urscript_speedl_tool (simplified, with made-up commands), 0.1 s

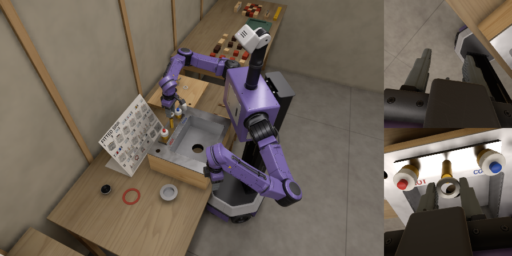R -120 1019 992, 0 100 1, 40 -1 92, 36. L 94 996 546, 0 100 0, -20 0 98, 51. Base. Camera 1323, 0 76 65, 100 0 0

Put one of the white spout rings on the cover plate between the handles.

right: speedl(in_tool([-0.001, 0.004, 0.010, 0.00, 0.00, 0.00]), a=5)
right: rq_move(184)
left: speedl(in_tool([0.000, 0.000, 0.000, 0.00, 0.00, 0.00]), a=5)
left: rq_move(117)
set_base([0.000, 0.000, 0.00])
